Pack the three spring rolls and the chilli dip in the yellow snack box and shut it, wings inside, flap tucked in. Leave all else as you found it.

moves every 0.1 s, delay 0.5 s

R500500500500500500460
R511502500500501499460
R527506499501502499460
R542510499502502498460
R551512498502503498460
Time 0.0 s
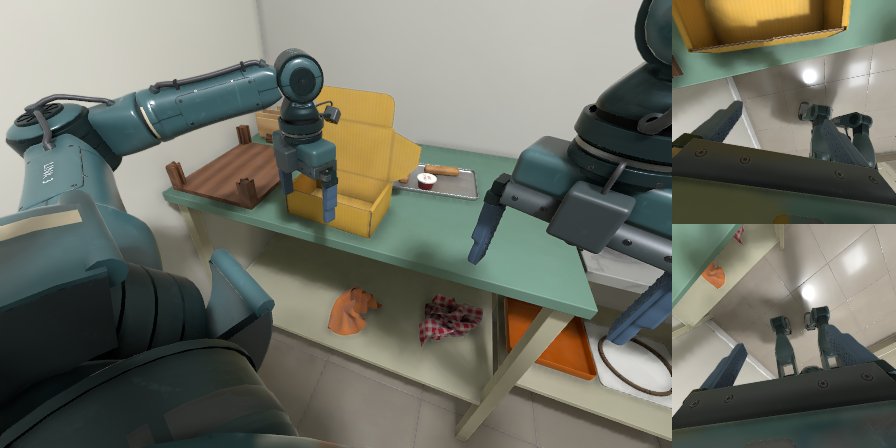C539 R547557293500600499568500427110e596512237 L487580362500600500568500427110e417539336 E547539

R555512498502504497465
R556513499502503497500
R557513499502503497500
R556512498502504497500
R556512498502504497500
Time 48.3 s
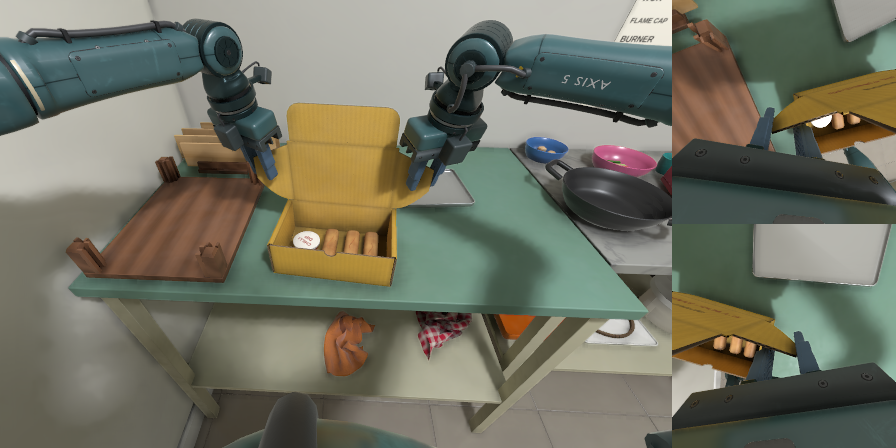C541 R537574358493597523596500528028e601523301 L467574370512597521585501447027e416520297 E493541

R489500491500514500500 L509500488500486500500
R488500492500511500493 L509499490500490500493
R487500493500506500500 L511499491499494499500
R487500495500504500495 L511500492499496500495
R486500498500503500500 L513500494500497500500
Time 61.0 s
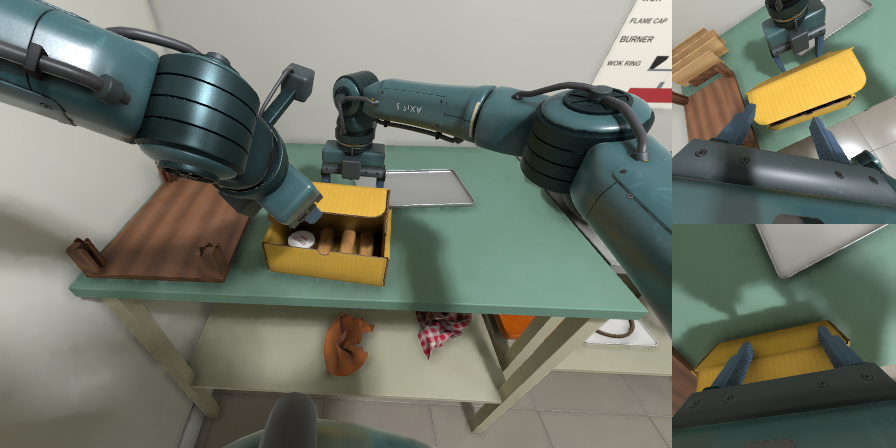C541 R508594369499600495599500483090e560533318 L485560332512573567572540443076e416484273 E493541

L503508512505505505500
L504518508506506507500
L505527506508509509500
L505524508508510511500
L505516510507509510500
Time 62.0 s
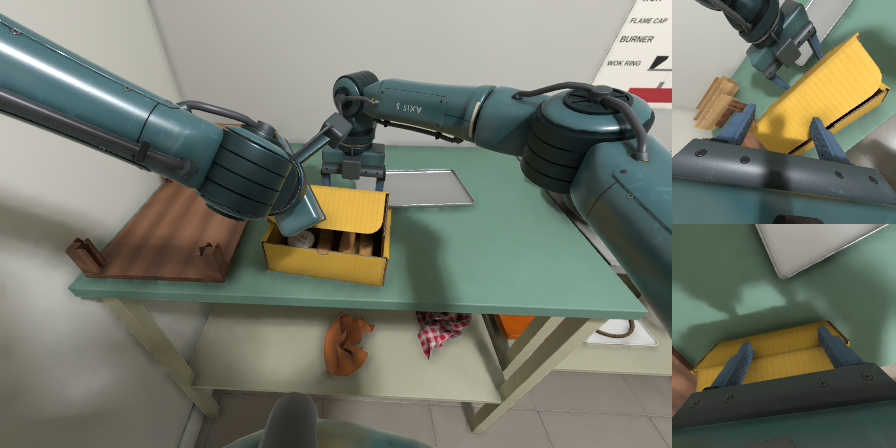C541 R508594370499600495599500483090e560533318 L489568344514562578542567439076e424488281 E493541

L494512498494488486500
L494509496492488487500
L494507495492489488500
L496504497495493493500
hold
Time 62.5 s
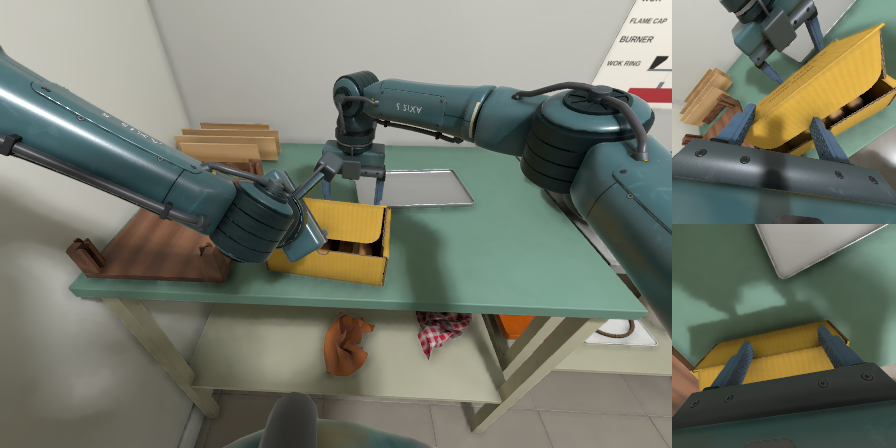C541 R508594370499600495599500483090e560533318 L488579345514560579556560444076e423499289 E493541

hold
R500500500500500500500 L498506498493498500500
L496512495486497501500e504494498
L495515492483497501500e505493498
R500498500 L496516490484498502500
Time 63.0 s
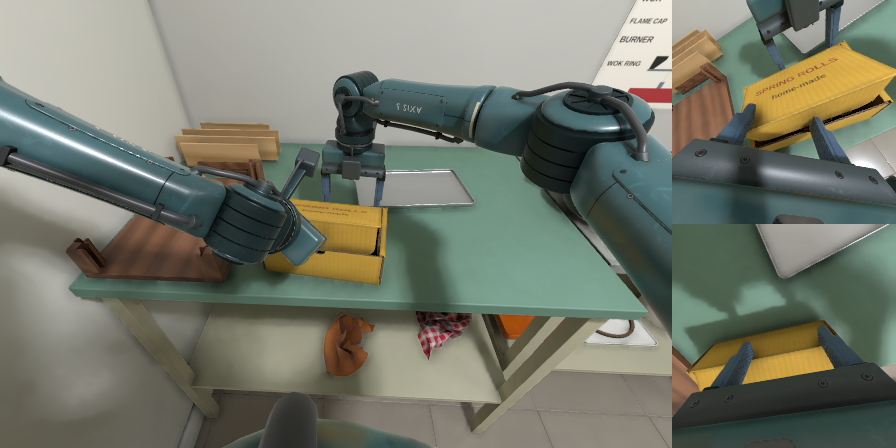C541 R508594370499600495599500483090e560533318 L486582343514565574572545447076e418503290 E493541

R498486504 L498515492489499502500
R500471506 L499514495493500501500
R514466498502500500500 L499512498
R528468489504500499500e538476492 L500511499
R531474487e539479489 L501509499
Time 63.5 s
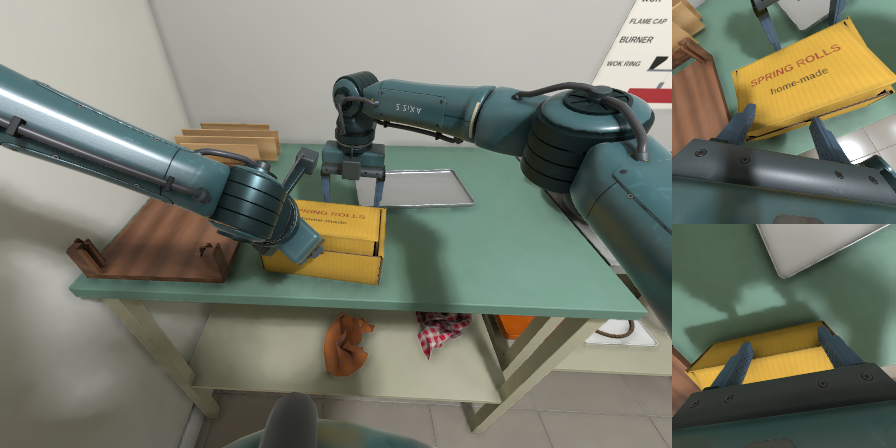C541 R508594369499600495599500483090e560533318 L484587340511579561573536442076e419501289 E493541

R524481489502500500500 L501508500
R513490494 L500507500
hold
L500506500498500499500
hold
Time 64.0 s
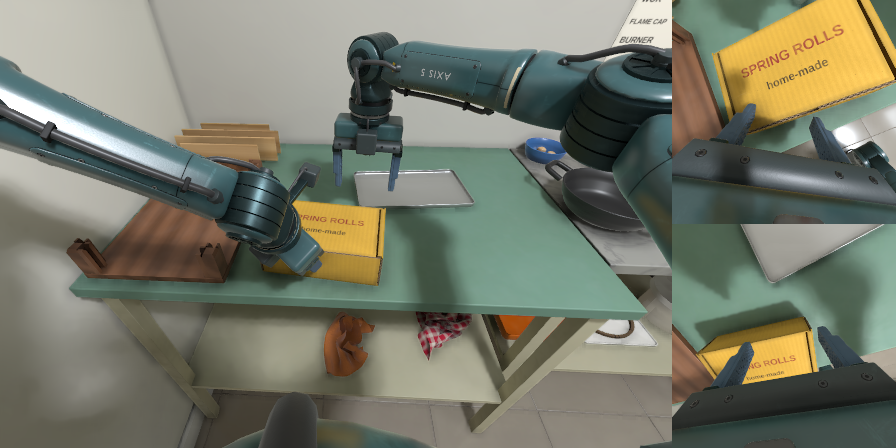C541 R517578367500600499599500483090e570524315 L484594339509584554572532439076e420504292 E493541

hold
hold
hold
R500501502
hold
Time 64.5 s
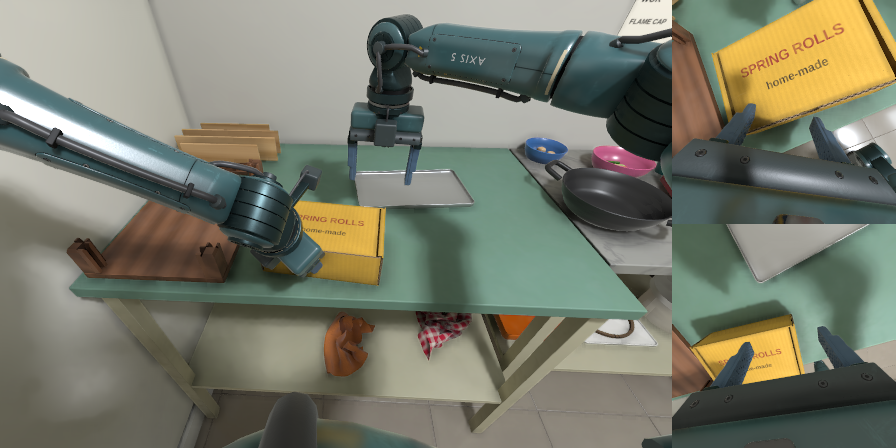C541 R521575366500600500599500483090e574522314 L484594339508583555572533439076e421504292 E493541

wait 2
R508497490502500500514 L500489500
R517493478503500499500 L498473499497498498528e492482486
R524489469505500499500 L490461495496493496500e483478479
R526487464505500499500 L481462489494488493500e474482476
R527488464505500499500 L476467488492486492500e471487475
R527488464505501499500 L476471488492485492500
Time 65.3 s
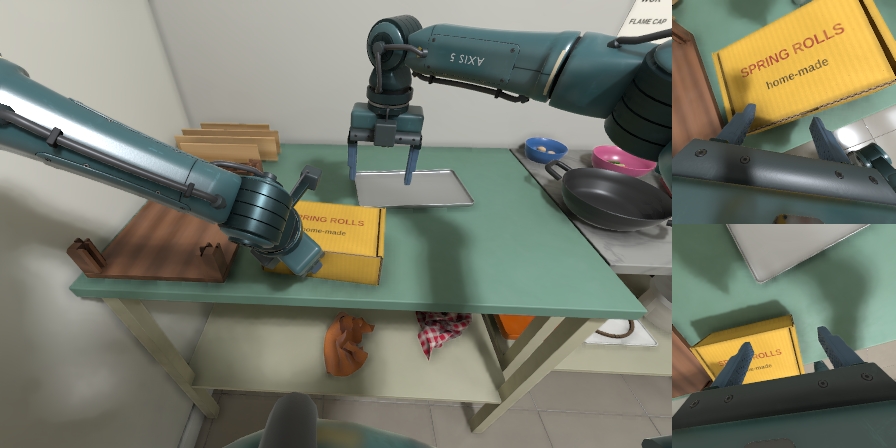C541 R521575365500600500599500483090e576521313 L484594338508583555572533439076e420503291 E493541

R523490470504501500500 L480476490494487494500
R517493478503500500500 L485482492495491496500
R509497489 L492491496497495498500
hold
R500500500 L500500501
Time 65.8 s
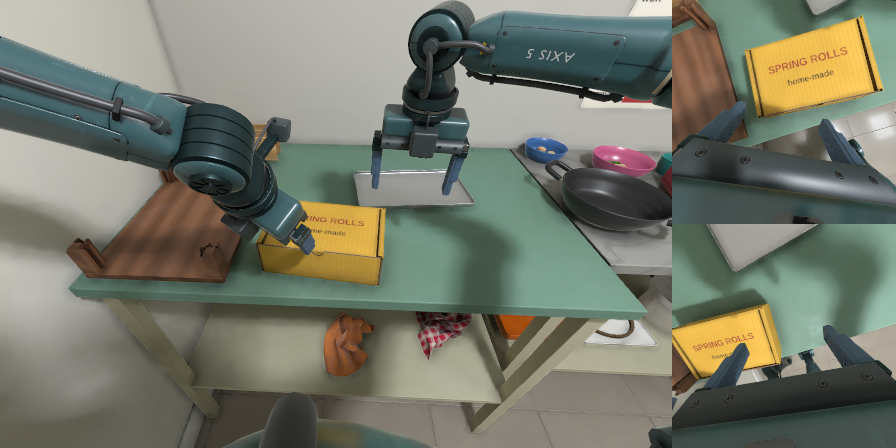C541 R534569348502599510599500483104e598517301 L475575334508588547585519451104e408494278 E493541

hold
hold
hold
R500500499
R500499499
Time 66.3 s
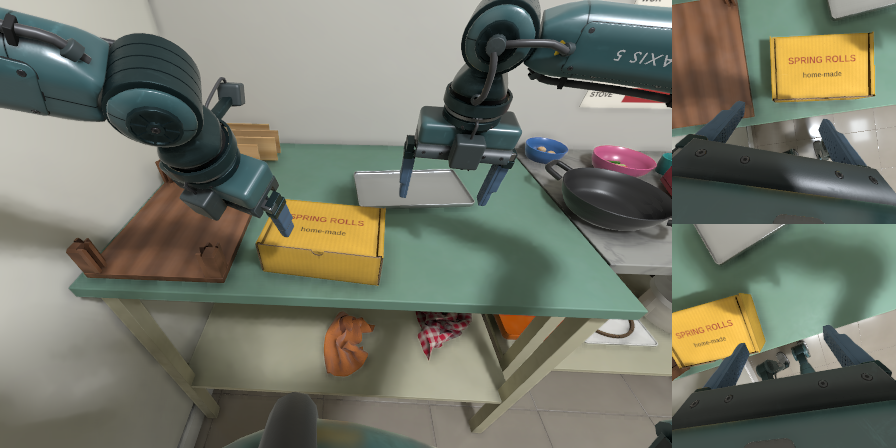C541 R540567340502599514599501483104e604517296 L470569332507590543591511461104e403494275 E493541

hold
hold
hold
hold
hold
hold
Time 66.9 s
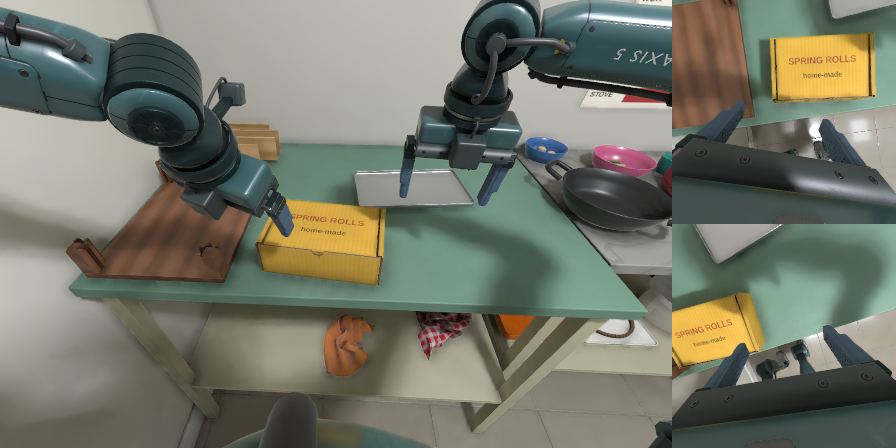C541 R540566339502599514599500483104e604517296 L470569332507590543591512461104e403494275 E493541

hold
hold
hold
hold
hold
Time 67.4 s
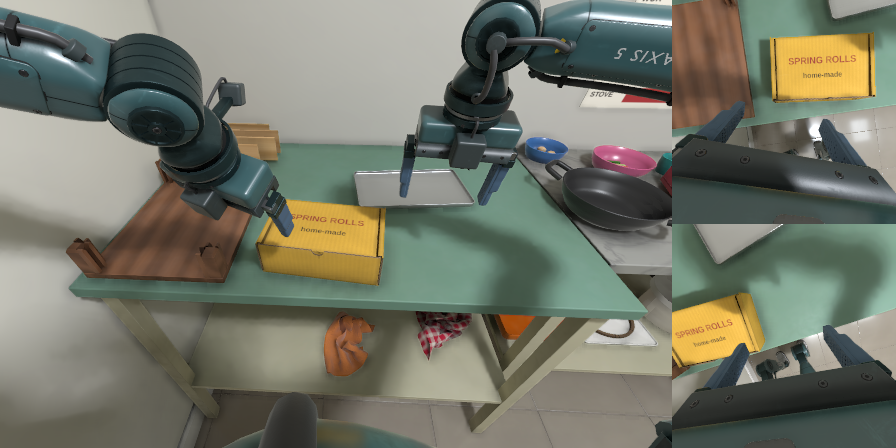C541 R540566339502599514599500483104e604517296 L470569332507590543591512461104e403494275 E493541

hold
hold
hold
hold
hold
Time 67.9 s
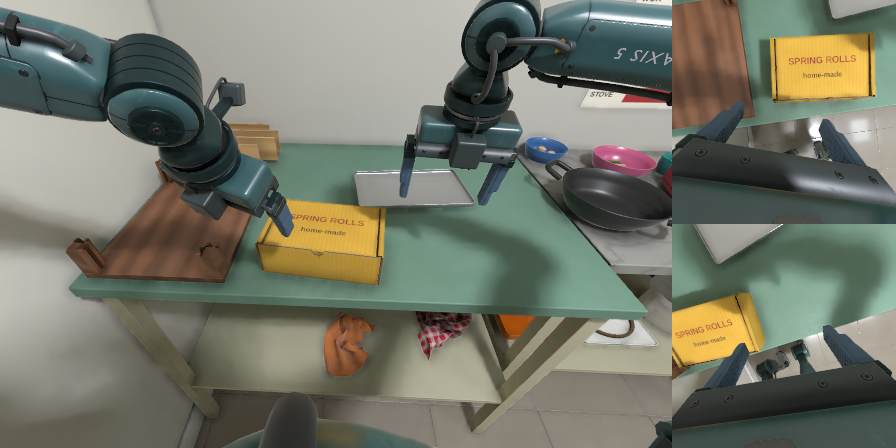C541 R540566339502599514599500483104e604517296 L470569332507590543591512461104e403494275 E493541

done
